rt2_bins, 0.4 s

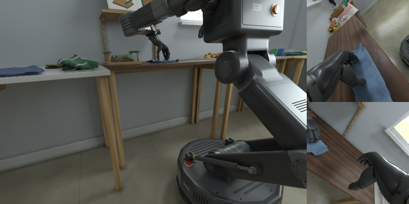R 461 -210 953, 21 2 -98, 97 9 21, 83, tips 15 -2 125, 21 96 125, 4 96 125, -13 96 122, -27 93 108. L 553 92 809, 0 0 -100, -7 100 1, 62, tips 15 -8 124, 21 -85 125, 4 -86 125, -13 -86 122, -28 -88 109. Base. Camera -452 625 848, 87 -38 -32, -41 -91 -3

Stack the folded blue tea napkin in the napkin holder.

0 128 128 128 128 128 128 34 128 128 128 128 128 128 128 128 128 128 128 128 128 128 128 128 127 117 128 128 128 90 128 128 128 128 128 128 128 128 128 128 128 128 128 128 128 128 128 128
